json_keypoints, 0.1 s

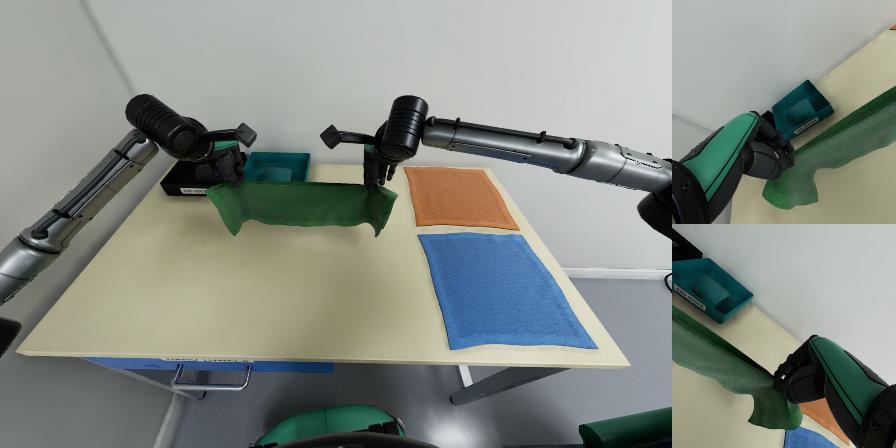R 551 -153 994, 10 -2 -100, 99 -13 10, 0, tips 15 36 125, 21 50 126, 2 49 125, -12 47 122, -27 49 109. L 595 144 997, 11 -1 -99, -98 14 -11, 2, tips 15 -36 125, 22 -52 126, 5 -53 126, -13 -48 121, -28 -49 109. Base. Head -8 42. Camera 122 -12 1331, 67 -10 -73, -14 -99 1
{"right": {"points": [539.8, -151.0, 1113.2, 541.4, -152.1, 992.8, 561.1, -154.8, 994.8], "thumb": [15.3, 35.6, 124.9], "index": [21.2, 50.4, 125.7], "middle": [1.9, 48.8, 124.9], "ring": [-12.2, 46.6, 121.5], "little": [-27.2, 48.6, 109.4]}, "left": {"points": [581.5, 144.8, 1115.8, 584.5, 145.3, 995.4, 605.7, 142.4, 997.8], "thumb": [14.7, -36.0, 124.6], "index": [21.8, -51.9, 126.2], "middle": [4.5, -53.1, 126.5], "ring": [-12.6, -47.6, 121.4], "little": [-28.0, -49.1, 109.2]}, "base": [0.0, 0.0, 0.000], "head": [-0.138, 0.732]}

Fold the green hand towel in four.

{"right": {"points": [539.7, -151.3, 1113.3, 541.3, -152.4, 992.9, 561.0, -155.1, 994.9], "thumb": [21.1, 78.7, 100.6], "index": [18.2, 24.9, 112.2], "middle": [4.9, 39.0, 119.1], "ring": [-12.2, 46.7, 121.6], "little": [-27.2, 49.3, 109.4]}, "left": {"points": [581.5, 145.1, 1115.9, 585.3, 145.6, 995.6, 605.0, 142.8, 997.8], "thumb": [21.3, -78.6, 100.5], "index": [18.0, -25.9, 113.1], "middle": [4.6, -38.8, 118.5], "ring": [-12.4, -47.9, 121.6], "little": [-27.9, -49.8, 109.2]}, "base": [0.2, 0.1, 0.000]}
